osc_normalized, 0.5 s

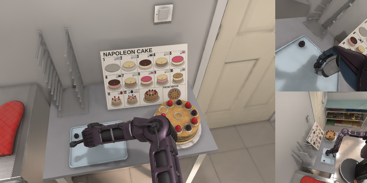R 515 124 846, 0 0 -100, 98 20 0, 17, tips 12 23 105, 21 53 106, 5 52 105, -8 34 52, -18 33 47. Base. Camera 43 -89 1721, 65 3 -76, 3 -100 -1

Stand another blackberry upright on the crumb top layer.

[0.179, -0.464, 0.335, 0.003, -0.004, 0.099, 0.95, 0.000, 0.000, 0.000, 0.000, 0.000, 0.000, 0.000, 0.000, 0.000, 0.000, 0.000, 0.000, 0.000, 0.000, 0.000, 0.000, 0.000, 0.000]
